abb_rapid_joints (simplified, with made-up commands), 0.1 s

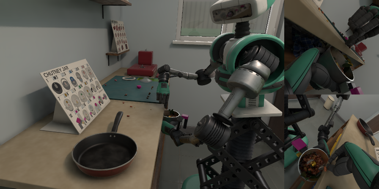R joints 24 44 -26 117 79 -85 -55, 376 -132 814, 0 0 -100, -10 99 0, 0, tips 15 38 124, 16 56 125, 7 43 74, -10 40 66, -22 39 60. L joints 40 27 -96 83 57 31 70, 341 -137 720, -20 -98 -6, -98 20 0, 96, tips 11 8 124, 21 -112 120, 3 -107 125, -13 -103 122, -28 -101 104. Torso joints 226. Base. Camera 342 967 1244, 15 -94 -32, -99 -17 3
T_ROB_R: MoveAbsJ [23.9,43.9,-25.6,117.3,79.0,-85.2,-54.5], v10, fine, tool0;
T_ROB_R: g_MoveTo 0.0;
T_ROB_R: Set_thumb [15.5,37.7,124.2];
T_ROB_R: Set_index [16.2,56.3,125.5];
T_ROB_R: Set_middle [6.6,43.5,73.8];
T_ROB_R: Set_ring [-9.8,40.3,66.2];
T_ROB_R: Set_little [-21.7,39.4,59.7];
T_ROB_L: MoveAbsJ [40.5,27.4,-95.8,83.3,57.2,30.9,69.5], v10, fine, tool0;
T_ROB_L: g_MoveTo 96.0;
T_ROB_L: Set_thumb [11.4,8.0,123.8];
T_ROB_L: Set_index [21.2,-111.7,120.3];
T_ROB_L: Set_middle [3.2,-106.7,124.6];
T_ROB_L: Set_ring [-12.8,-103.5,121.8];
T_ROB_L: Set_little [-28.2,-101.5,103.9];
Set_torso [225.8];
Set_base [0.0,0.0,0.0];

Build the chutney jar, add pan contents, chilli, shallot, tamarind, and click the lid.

T_ROB_R: MoveAbsJ [23.9,43.9,-25.6,117.4,79.0,-85.2,-54.5], v10, fine, tool0;
T_ROB_R: Set_thumb [14.8,37.1,124.3];
T_ROB_R: Set_index [16.0,55.8,125.9];
T_ROB_R: Set_middle [6.6,43.4,73.8];
T_ROB_R: Set_ring [-9.8,40.3,66.3];
T_ROB_R: Set_little [-21.5,39.4,59.8];
T_ROB_L: MoveAbsJ [40.5,27.5,-95.7,83.6,57.3,30.7,69.4], v30, fine, tool0;
T_ROB_L: g_MoveTo 86.9;
T_ROB_L: Set_thumb [15.3,-26.0,126.8];
T_ROB_L: Set_index [20.9,-94.1,125.4];
T_ROB_L: Set_middle [4.5,-91.1,125.1];
T_ROB_L: Set_ring [-11.9,-98.7,122.8];
T_ROB_L: Set_little [-28.2,-101.1,104.5];
